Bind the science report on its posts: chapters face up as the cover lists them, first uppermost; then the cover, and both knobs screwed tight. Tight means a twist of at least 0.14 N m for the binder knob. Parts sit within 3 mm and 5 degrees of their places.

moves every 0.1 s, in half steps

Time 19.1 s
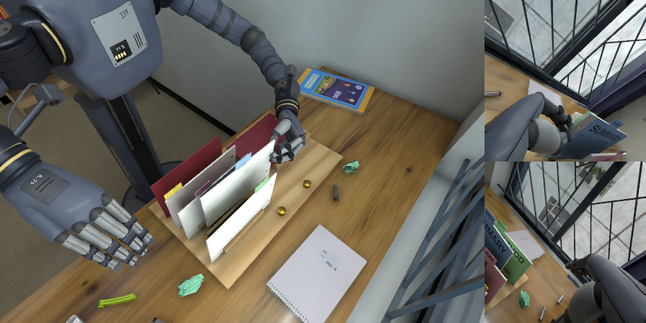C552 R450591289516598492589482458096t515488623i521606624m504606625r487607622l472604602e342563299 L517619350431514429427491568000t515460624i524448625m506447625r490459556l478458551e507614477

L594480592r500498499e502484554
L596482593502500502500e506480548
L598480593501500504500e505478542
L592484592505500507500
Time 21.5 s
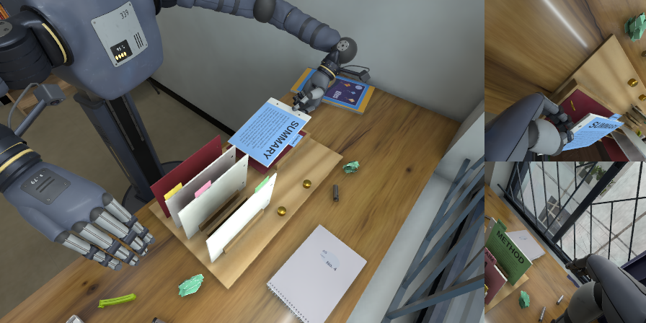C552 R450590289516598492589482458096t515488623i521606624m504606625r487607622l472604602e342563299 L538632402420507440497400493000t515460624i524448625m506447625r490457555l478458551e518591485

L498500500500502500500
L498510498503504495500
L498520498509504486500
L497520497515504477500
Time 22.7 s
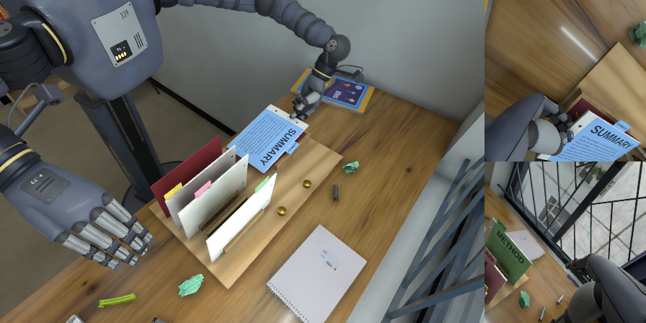C552 R450590289516598492589482458096t515488623i521606624m504606625r487607622l472604602e342563299 L537638401424536447472407476000t515459623i524447625m506447626r490457555l478458551e519586486

L500510502
L500512502501500496500i494522488
L500508500505500489500
L498504500516500475500
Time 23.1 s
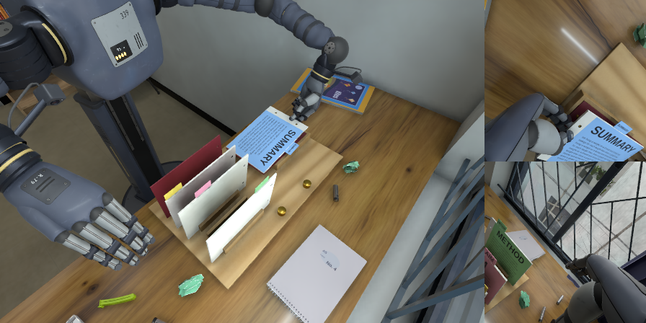C552 R450590289516598492589482458096t515488623i521606624m504606625r487607622l472604602e342563299 L537640401425539446470408475000t515459623i524447625m506447626r490457555l478458551e519587487

L498502500522500464500
L498502500522500466500t506462477i494523487m498522486
L498504500518500473500
L500504500510502484500t506464478i494525487m498523485
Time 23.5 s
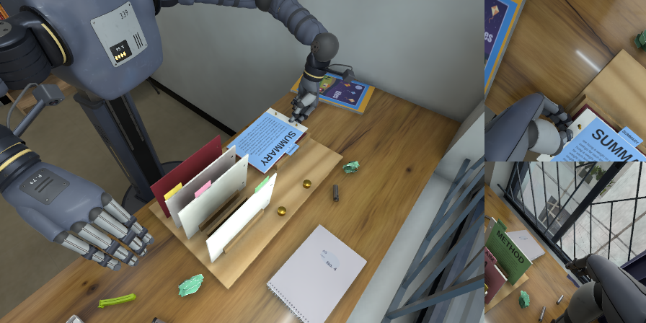C552 R450590289516598492589482458096t515488623i521606624m504606625r487607622l472604602e342563299 L537642401436562454451422462000t515458623i525445626m506446627r490457555l478458551e520583486

hold
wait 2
L500500500t503481492i497514494m499513493
L500498500t500501500i500501500m500501500
L498496500502500498500t500502500i500499500m500499500
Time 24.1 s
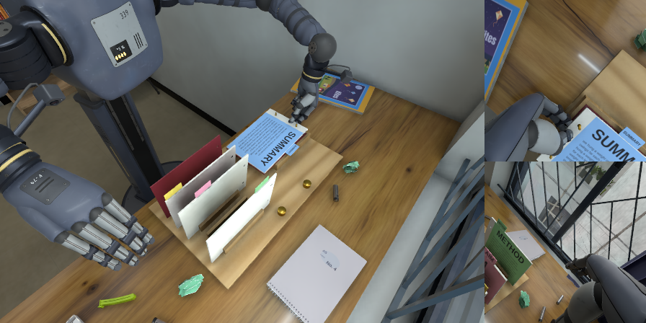C552 R450590289516598492589482458096t515488623i521606624m504606625r487607622l472604602e342563299 L537642401437564456449423461000t515458623i524443627m506444627r490457555l478458551e520582486

L497494497t500502500i500498500m500498500
L498496500t500503500i500497499m500497499
L503498503t500506500i500496499m500494498r500501502l500501501
L508498508t500508501m500495498r500502506l501503503
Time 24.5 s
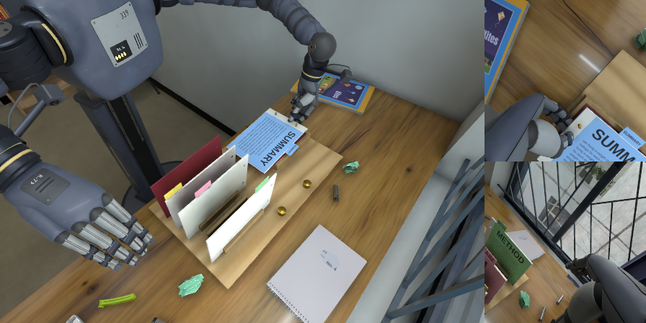C552 R450591289516598492589482458096t515488623i521606624m504606625r487607622l472604602e342563299 L537641401438565456449424461007t515462623i524439626m506440627r490457556l478459551e520582486

L510498510t500505501i500499499m500498498r500501504l501502505
L510498510r500503504l500501503
L508496508t500502501i500499500r500502504l500500502
L505476505i500499500l500500502
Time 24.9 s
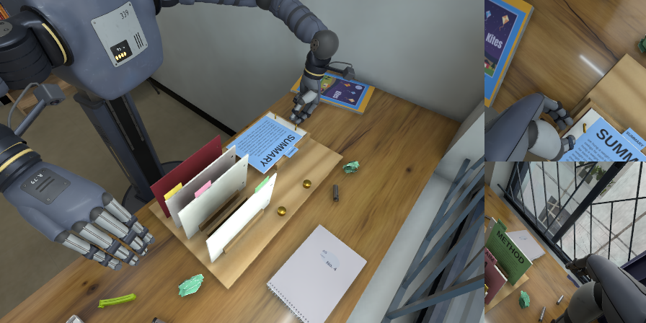C552 R450590289516598492589482458096t515488623i521606624m504606625r487607622l472604602e342563299 L539641404438565456449424461015t515468624i524438625m506438625r490461562l478461555e520582487

L500452500496500499500
L486436489485506495500m500500501r500500502l501500502
L469436475474510488500e496482530
L454446459463514484500r500499501l500500502e492488535
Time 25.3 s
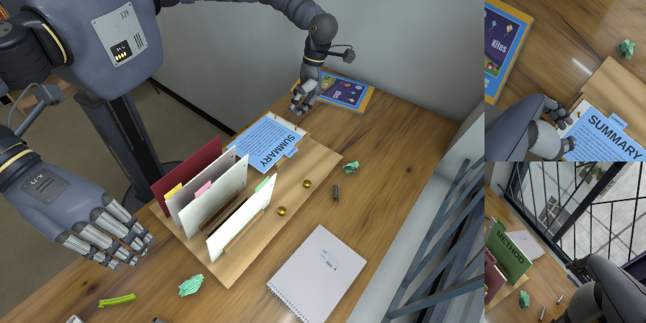C552 R450590289516598492589482458096t515488623i521606624m504606625r487607622l472604602e342563299 L536629401439563452443423470016t514469625i524438625m506438626r490461565l479461558e519578491

L445462451455518482500r500499501
L443474451453520481500l500500501
L445478451451520481500
L449486452451518481500
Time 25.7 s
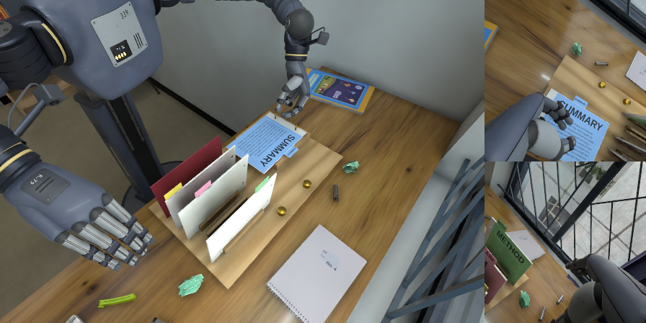C552 R450591289516598492589482458096t515488623i521606624m504606625r487607622l472604602e342563299 L525622389441554441430429505016t514469625i524437625m506438626r490460566l478461559e517580498

L451496454451518481500
L452504457451520481500
L454510457453520481500
L456516458453518481500
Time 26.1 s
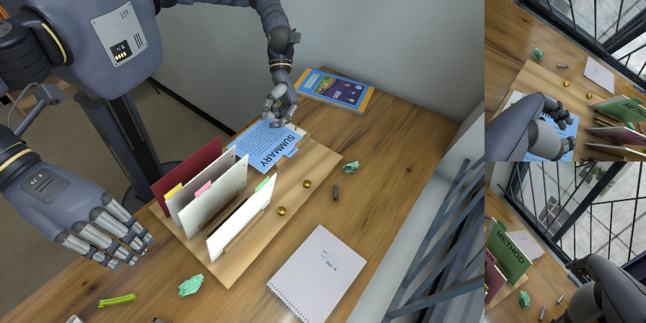C552 R450590289516598492589482458096t515488623i521606624m504606625r487607622l472604602e342563299 L515621379439542433423448537016t514469625i524437625m506438626r490460566l479461559e514588501

L458518458451518483500
L458518460452518483500e488542487
L459518462455516482500
R500500500 L462520461461514483500
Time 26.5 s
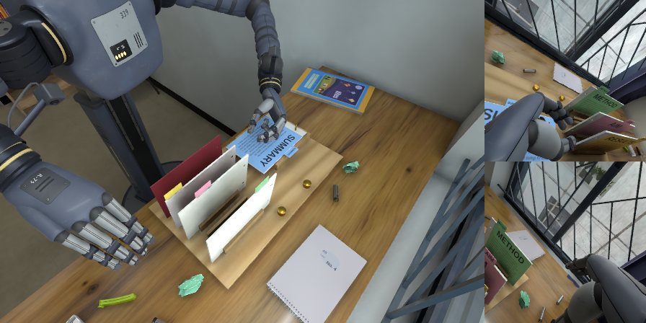C552 R450590289516598492589482458096t515488623i521606624m504606625r487607622l472604602e342563299 L506624370434527430425476561016t514469625i524437625m506438626r490460566l479461559e511597498

L460522458468512487500
L461522463479508491500
L464522469
L476514480
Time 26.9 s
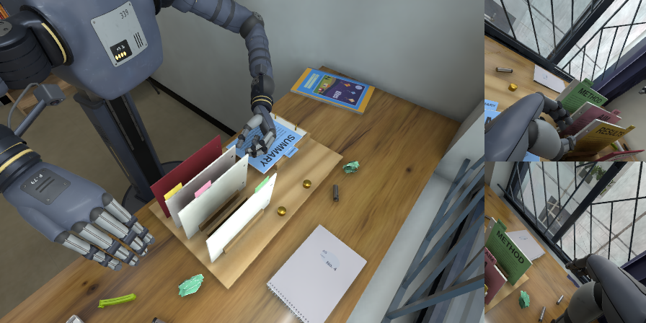C552 R450590289516598492589482458096t515488623i521606624m504606625r487607622l472604602e342563299 L498629361432521430428491568016t514469625i524437625m506438626r490460566l479461559e507610491

L492506492
hold
hold
hold
hold
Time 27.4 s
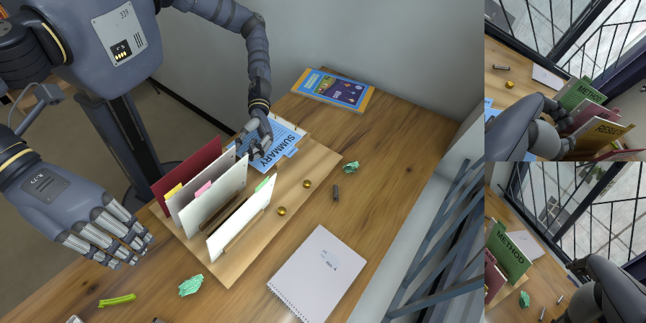C552 R450590289516598492589482458096t515488623i521606624m504606625r487607622l472604602e342563299 L497630360432521430427491568016t514469625i524437625m506438626r490460566l479461559e508609490

L490502490
L482504482
L477506476498500500500e503508476
L478506479t501495500i500503501m500505500
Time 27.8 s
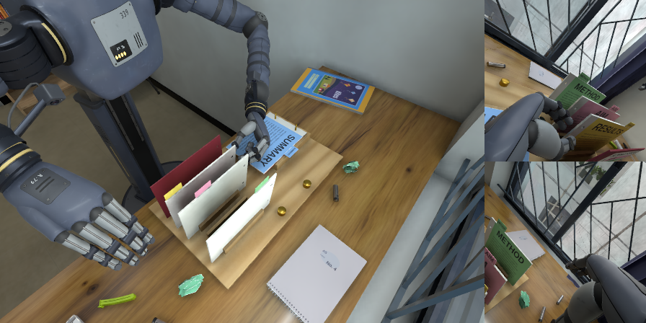C552 R450591289516598492589482458096t515488623i521606624m504606625r487607622l472604602e342563299 L494630357432521430427492568016t514469625i524437625m506438626r490460566l479461559e509608486

L487504487t501494500i500504501m500506500
Lt500494500i500505500m500506500
Lt500495500i500507500m500506500
Lt500495500i500507500m500506500
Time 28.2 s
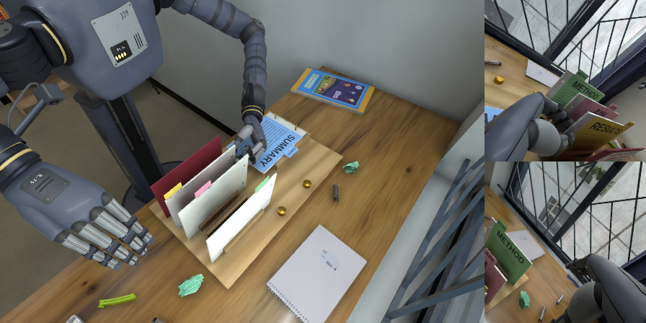C552 R450590289516598492589482458096t515488623i521606624m504606625r487607622l472604602e342563299 L492631355432520430427492568003t515463625i524443626m506445626r490460566l479461559e507612485

Lt500498499i500507499m500502499
Lt502484493i498508496m499508495r500500499l500500499
Lt504468484i496513493m498515491r500500497l501500497
Lt506458474i495518489m498520487
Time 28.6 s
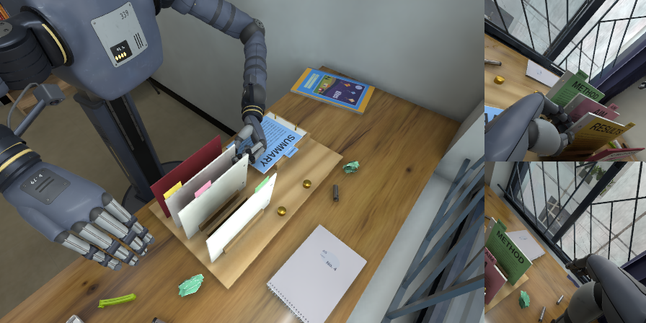C552 R450590289516598492589482458096t515488623i521606624m504606625r487607622l472604602e342563299 L492631355432521430427492568000t515461624i524447625m508447625r490460565l479461558e507613485

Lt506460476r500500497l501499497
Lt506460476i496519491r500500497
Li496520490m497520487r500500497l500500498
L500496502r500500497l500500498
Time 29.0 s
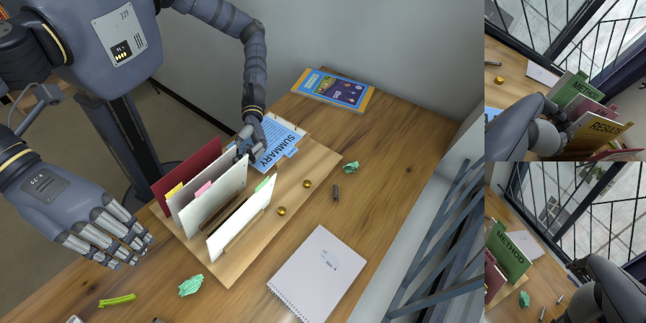C552 R450590289516598492589482458096t515488623i521606624m504606625r487607622l472604602e342563299 L492631355432521430427492568000t515460624i523447625m506447625r490460561l479460555e507613485

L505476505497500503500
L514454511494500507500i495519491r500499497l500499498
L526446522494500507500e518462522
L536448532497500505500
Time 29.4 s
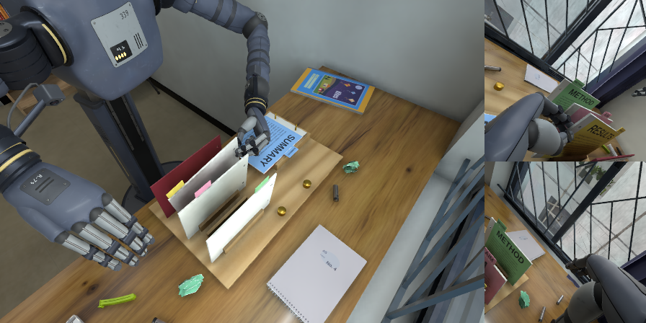C552 R450590289516598492589482458096t515488623i521606624m504606625r487607622l472604602e342563299 L495623358431516429427492568000t515460624i522447625m506447625r491459558l479459552e510607488

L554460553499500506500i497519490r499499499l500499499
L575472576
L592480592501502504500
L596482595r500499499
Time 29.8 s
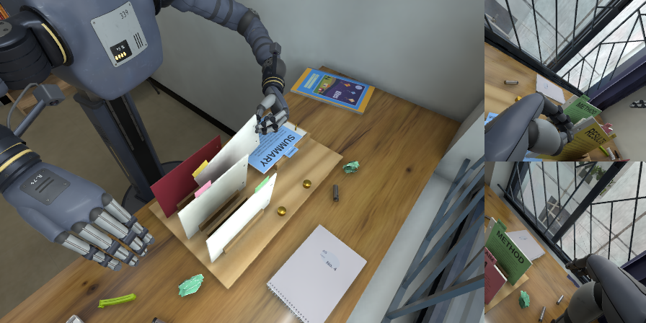C552 R450590289516598492589482458096t515488623i521606624m504606625r487607622l472604602e342563299 L510617373431514429428490568000t515460624i522447625m506447625r490458557l478458552e503610501

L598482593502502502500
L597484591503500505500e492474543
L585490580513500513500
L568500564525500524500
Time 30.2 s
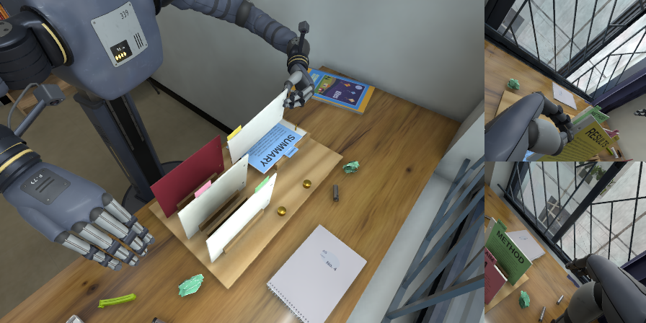C552 R450590289516598492589482458096t515488623i521606624m504606625r487607622l472604602e342563299 L529614393430514430428483568000t515460624i522447625m506448625r490458556l478458551e500604510

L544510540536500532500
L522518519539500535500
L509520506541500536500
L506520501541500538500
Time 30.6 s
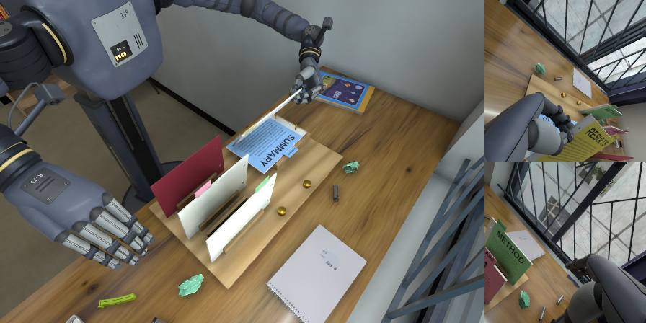C552 R450590289516598492589482458096t515488623i521606624m504606625r487607622l472604602e342563299 L535617399427513433438448558000t515460624i522447625m506448625r490458556l478458551e505596510

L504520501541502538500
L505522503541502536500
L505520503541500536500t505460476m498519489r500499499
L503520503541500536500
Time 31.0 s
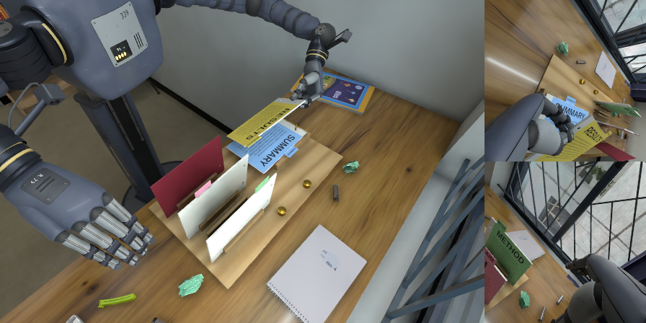C552 R450590289516598492589482458096t515488623i521606624m504606625r487607622l472604602e342563299 L536621400423511437457418538000t515460624i522447625m506448624r490458556l478458551e511593503

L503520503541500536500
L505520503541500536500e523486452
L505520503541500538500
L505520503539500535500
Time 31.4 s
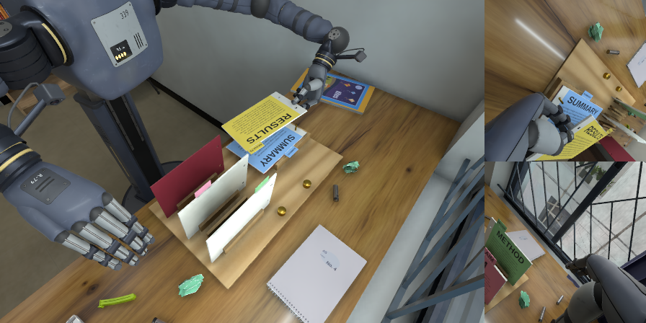C552 R450590289516598492589482458096t515488623i521606624m504606625r487607622l472604602e342563299 L537626401421507440483402511000t515460624i522447625m506448625r490457556l478458551e516591493

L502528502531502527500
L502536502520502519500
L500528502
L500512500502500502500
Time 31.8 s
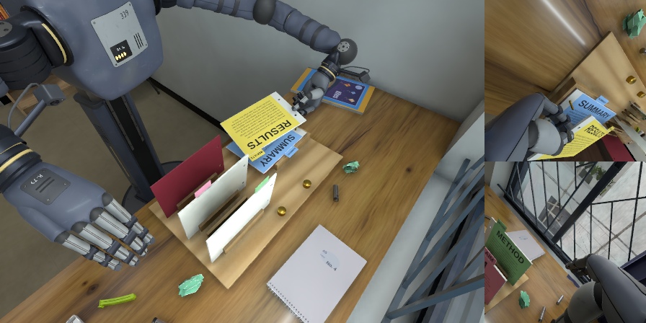C552 R450590289516598492589482458096t515488623i521606624m504606625r487607622l472604602e342563299 L537632401419504441499400495000t515460624i522447625m506448625r490457556l478458551e518592485

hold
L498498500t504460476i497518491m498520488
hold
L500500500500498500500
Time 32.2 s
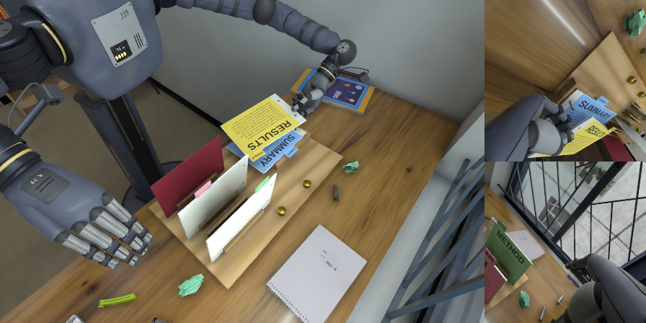C552 R450590289516598492589482458096t515488623i521606624m504606625r487607622l472604602e342563299 L537632401419504441498400495000t515460624i524448625m506447625r490457556l478458551e518593485

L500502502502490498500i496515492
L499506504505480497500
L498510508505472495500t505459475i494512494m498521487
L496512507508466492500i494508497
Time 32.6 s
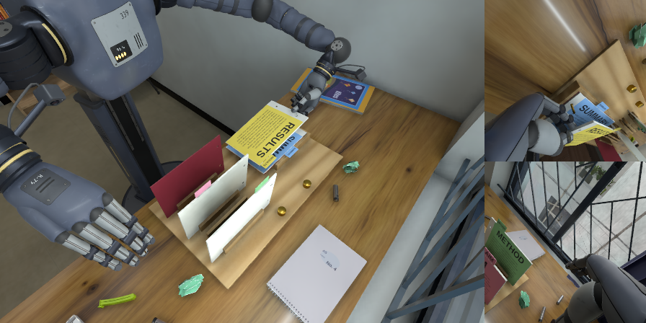C552 R450590289516598492589482458096t515488623i521606624m504606625r487607622l472604602e342563299 L537634402428508431497400492000t513460624i526449624m506447625r490457556l478458551e516592491

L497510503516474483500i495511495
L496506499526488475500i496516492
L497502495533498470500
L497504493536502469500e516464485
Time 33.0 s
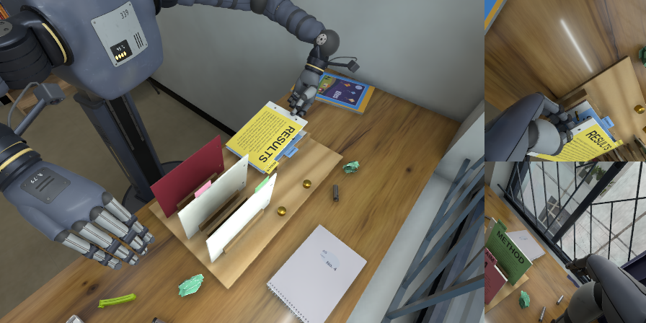C552 R450590289516598492589482458096t515488623i521606624m504606625r487607622l472604602e342563299 L537636402440531427483405474000t513459623i525447625m506447625r490457556l478458551e515588497

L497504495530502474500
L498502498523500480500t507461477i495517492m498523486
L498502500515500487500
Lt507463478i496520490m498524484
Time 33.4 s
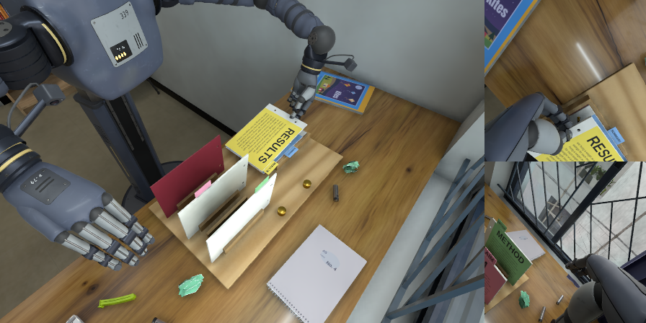C552 R450590289516598492589482458096t515488623i521606624m504606625r487607622l472604602e342563299 L537638401446553435469415457000t513457623i520445626m506445627r490457556l478458551e518583493

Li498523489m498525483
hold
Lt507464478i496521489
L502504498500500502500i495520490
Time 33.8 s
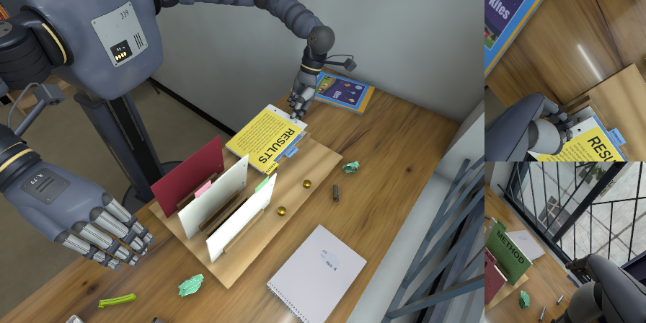C552 R450590289516598492589482458096t515488623i521606624m504606625r487607622l472604602e342563299 L537638401446553435469415457000t514457623i524446626m506445627r490457556l478458551e518583493

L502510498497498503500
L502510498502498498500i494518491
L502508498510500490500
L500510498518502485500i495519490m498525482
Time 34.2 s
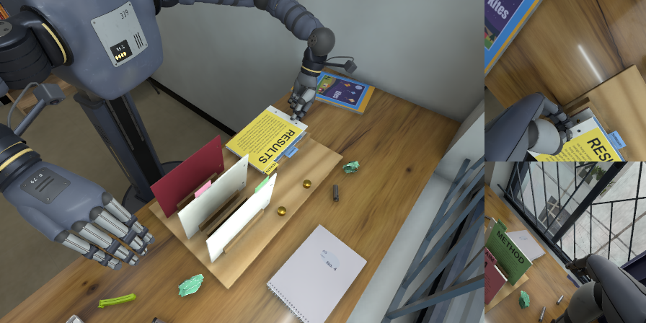C552 R450590289516598492589482458096t515488623i521606624m504606625r487607622l472604602e342563299 L537639401447555436467417455000t513457623i521446625m506445627r490457556l478458551e518584492

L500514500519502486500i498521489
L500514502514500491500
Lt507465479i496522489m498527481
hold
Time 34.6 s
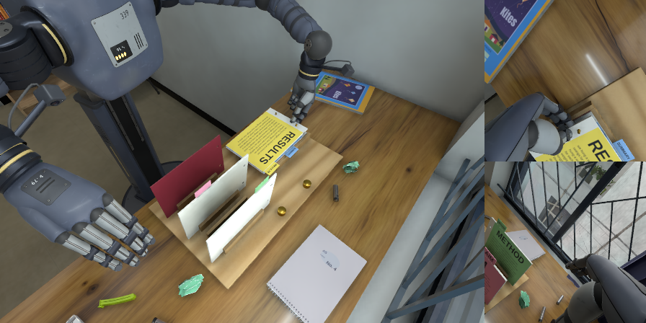C552 R450591289516598492589482458096t515488623i521606624m504606625r487607622l472604602e342563299 L538641401450564442462424448000t514457622i524445626m506445627r490457556l478458551e519583489

hold
Lt506470484i496519492m498523485
L500500500t502487495i499508497m499511495
Lt500501500i500499500m500499500
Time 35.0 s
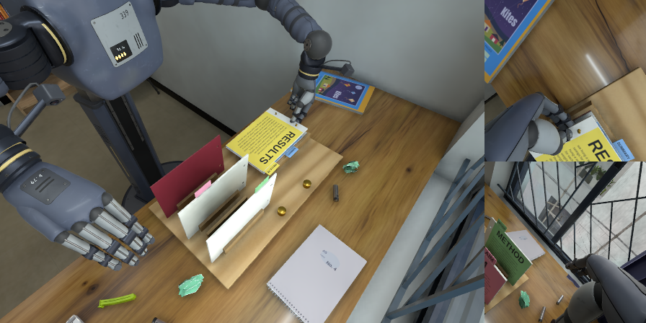C552 R450590289516598492589482458096t515488623i521606624m504606625r487607622l472604602e342563299 L537641401450564442462424448000t514457623i524444626m506444627r490457556l478458551e519583489

L498498500t500502500i500498500m500499500
Lt500503500i499498499m500498499
Lt500504500i499497499m500497499
Lt500507501i500496499m500495498r500501504l500501502
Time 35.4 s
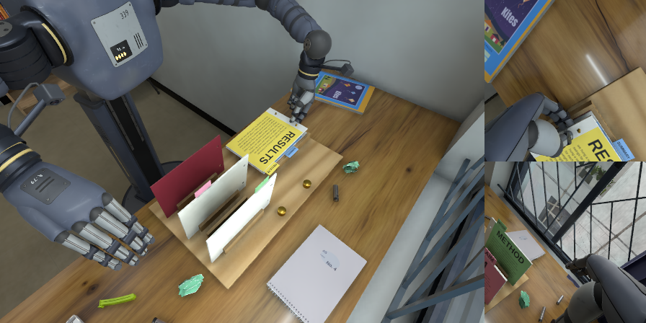C552 R450590289516598492589482458096t515488623i521606624m504606625r487607622l472604602e342563299 L537641401450565442462424448005t514460623i524440626m506441627r490457556l478458551e519583489

Lt501507501i500497500m500496498l500502505
Li500499500r500502507l500501504
L500498498t501502501i500501500
L499496496m500501499r500499503l501500502
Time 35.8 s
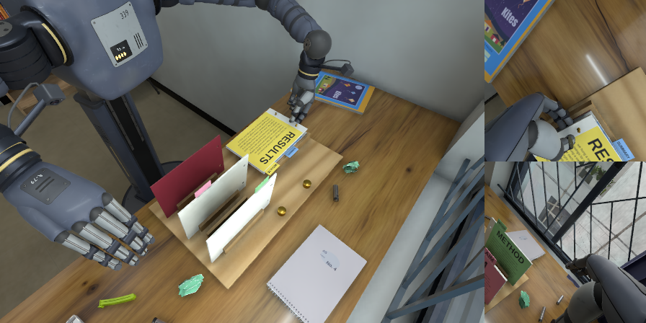C552 R450590289516598492589482458096t515488623i521606624m504606625r487607622l472604602e342563299 L537641401450565442462424448014t514467624i524438625m506437625r490459563l478460556e519583489

L500494498m500502500r500500502
L503496505i500501500m500502500r500500502l500500502
L507498508m500502500r500501502l500500502
L508500510m500502500
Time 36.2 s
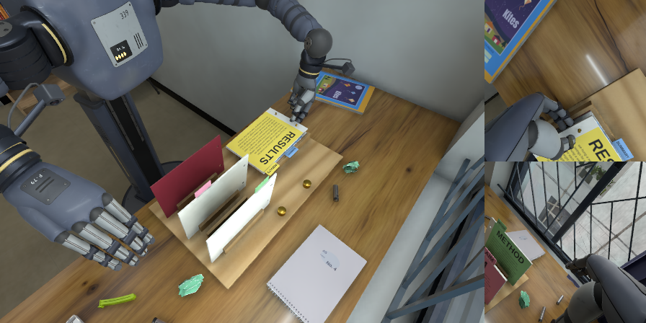C552 R450590289516598492589482458096t515488623i521606624m504606625r487607622l472604602e342563299 L538640401450565442462424448013t515467624i524439625m506438625r490459565l478460558e519582489

L508500510
L508500510t500502500i500498500m500499500l500501501
L507480506
L505452503498502500500i500499500
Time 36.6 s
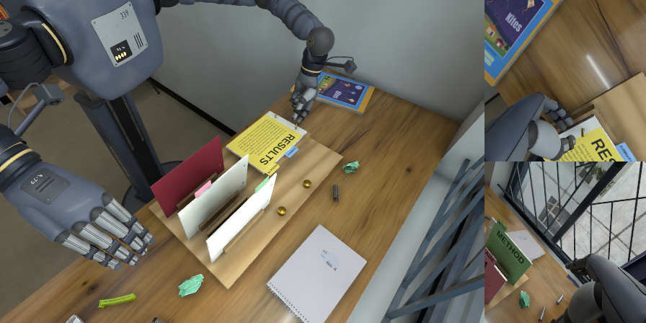C552 R450590289516598492589482458096t515488623i521606624m504606625r487607622l472604602e342563299 L540639403450565442462424448015t515468624i524438625m506438625r490460566l478461560e519582491

L496436483487508493500
L485438458475514484500l501500500
L477448438464520480500e498496508
L473462427458524476500e497506503
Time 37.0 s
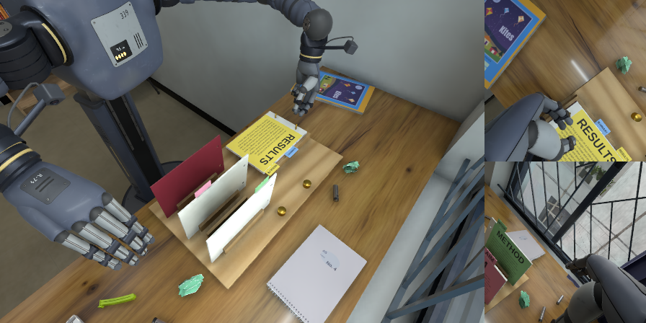C552 R450590289516598492589482458096t515488623i521606624m504606625r487607622l472604602e342563299 L537626395451560437450421464016t515469624i524438625m506438625r490460566l479461560e519579492

L472476424454526476500e498512500
L472482422455528474500e497522495
L476488425455526474500e495532493
L477494427452526475500e494536489
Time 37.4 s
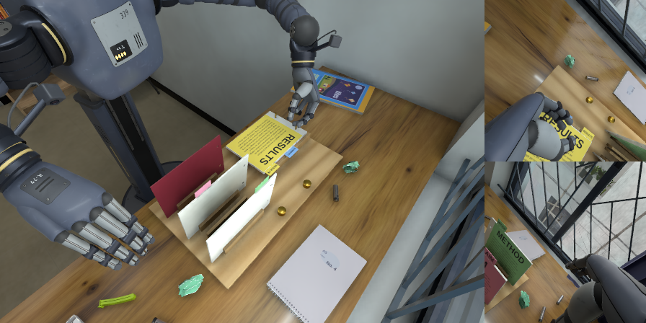C552 R450590289516598492589482458096t515488623i521606624m504606625r487607622l472604602e342563299 L532621378448548429431428501016t515469624i524438625m506438625r490460566l479461560e519583491

L481506430454526476500
L482510431455526474500
L484516431453524473500
L486518431452524475500
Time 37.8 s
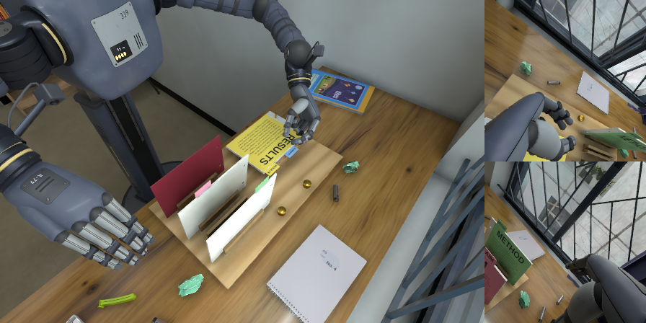C552 R450590289516598492589482458096t515488623i521606624m504606625r487607622l472604602e342563299 L529622363442535426422450537016t515469624i524438625m506438625r490460566l479461560e517593486

L486518431454526476500
L486518433456524476500e462590440
L484522435460520477500e448598431
L479524438465518480500
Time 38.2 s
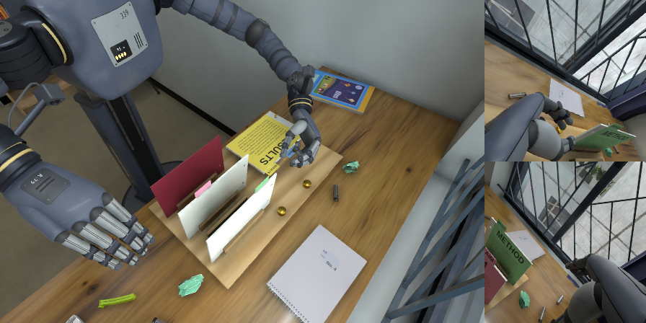C552 R450590289516598492589482458096t515488623i521606624m504606625r487607622l472604602e342563299 L526625348434524428425480562016t515469624i524438625m506438625r490460566l479461560e510611473

L473522447476512487500
L466524460489506494500
L475516476
L488508491
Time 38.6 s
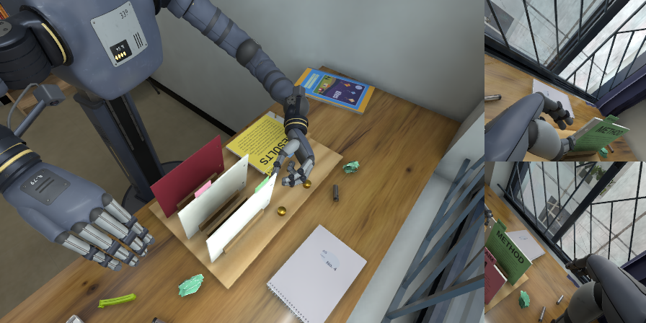C552 R450591289516598492589482458096t515488623i521606624m504606625r487607622l472604602e342563299 L520629339431520430428492569016t515469624i524438625m506438625r490460566l479461560e504619463

hold
hold
L492502492
L482504482
